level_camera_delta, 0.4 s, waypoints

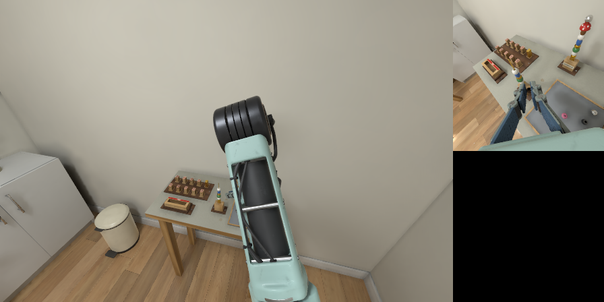R 20 608 598, -48 68 55, 76 0 65, 12. Base. Camera 754, 0 52 85, 100 0 0

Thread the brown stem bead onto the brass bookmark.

R469431502500500500496 B500500500
